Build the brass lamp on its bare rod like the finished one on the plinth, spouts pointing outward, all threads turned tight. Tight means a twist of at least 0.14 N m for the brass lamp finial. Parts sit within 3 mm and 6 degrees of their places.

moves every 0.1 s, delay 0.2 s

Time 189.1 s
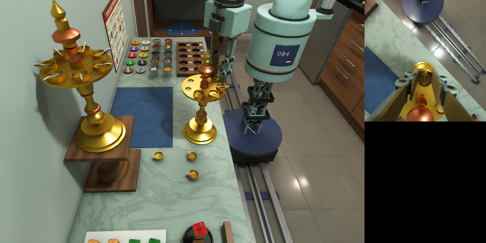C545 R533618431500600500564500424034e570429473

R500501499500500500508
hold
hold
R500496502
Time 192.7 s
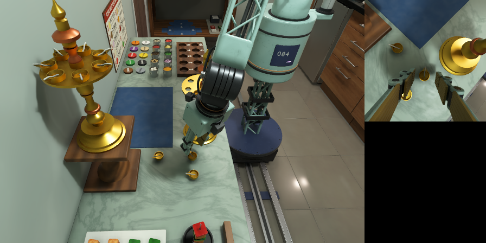C545 R511664383485597521579499562056e558485422

R500500500
hold
hold
R499505501
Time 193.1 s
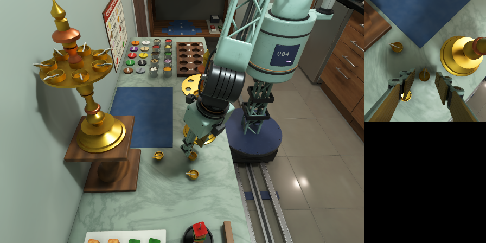C545 R511665383484597520579500562056e558485422

R498511502
R497518502
R497521503
R498519503
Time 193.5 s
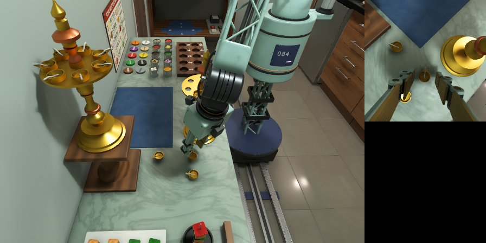C545 R510668383484597520579500562056e557488421

R498513502500500500460
R499506501499500500460
R500504501499500500460
R500502501500500500460
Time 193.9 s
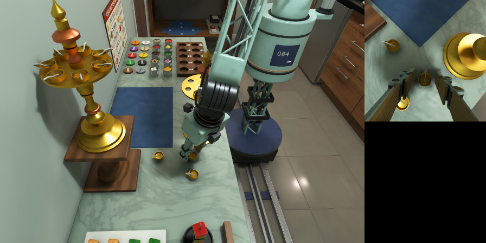C545 R509675384485597521579499562056e555493420

R500500500500500500460
R500500500500500500490
R500500500500500500490
R500500500500500500490
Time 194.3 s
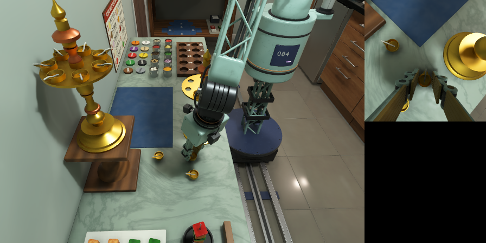C545 R509676384485597520579500562035e555493420

hold
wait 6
R500492500
R498481500500501501500
R491467501501504501500
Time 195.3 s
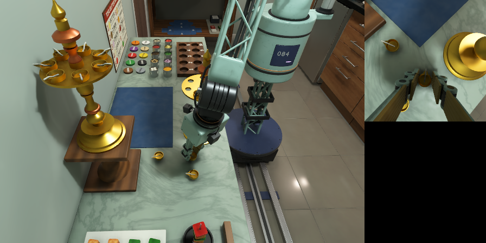C545 R509676385485597520579500562034e555493420

R484458502503506501500
R477454506504508501500
R472453511503509501500
R470455517502508501500
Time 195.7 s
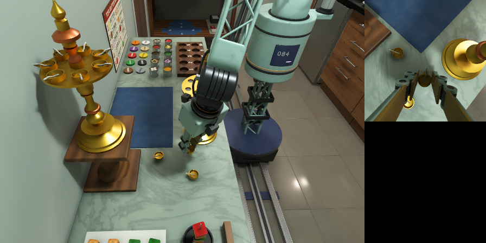C545 R504661385484596523582500557034e555482426

R471456522501508500500
R474456525500508500500
R478457529500508500500
R484457532501508500500
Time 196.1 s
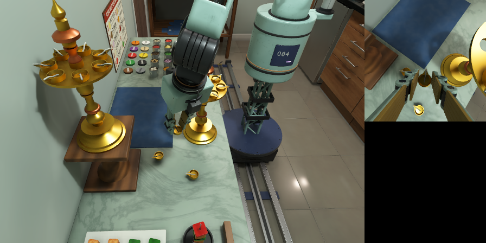C545 R492641393487596525589500546034e551471437

R489457534501508500500
R497459536501509500500
R504462539501509499500
R513467541501509499500
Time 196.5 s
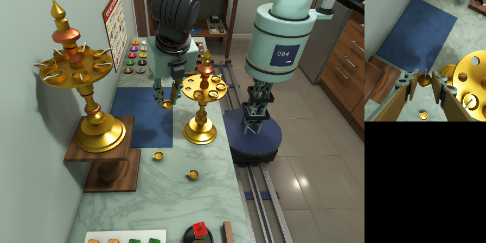C545 R486622407490596525594501535034e550456452

R521474542501509499500
R529484542501508499500
R535492541501508498500
R539499532501508498500
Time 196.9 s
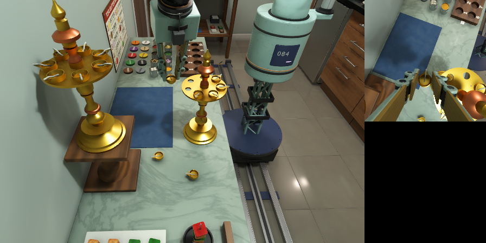C545 R493609425492597524597502522034e557441466

R541503521501508498500
R540507508501508498500
R536509498501509498500
R526511494501507498500
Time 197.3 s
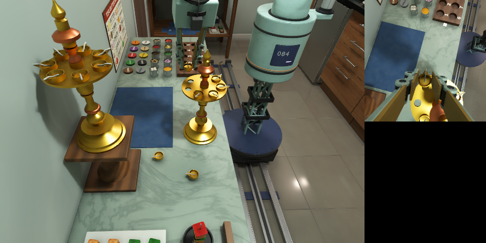C545 R510609437495597524599502511034e564433470

R516512494501504498500
R507509497
hold
hold
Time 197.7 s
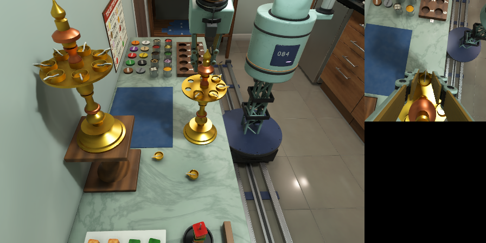C545 R519613436499597526600501503034e565435466

hold
R500502499
R500504499
R500506499
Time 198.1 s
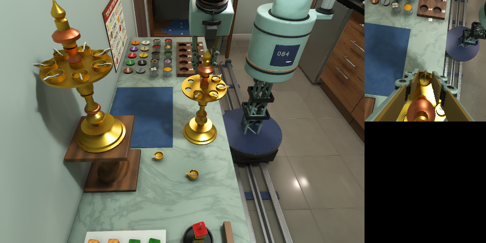C545 R519613436499597525600500503034e565435466

R500506499
R500506500
R500506500
hold
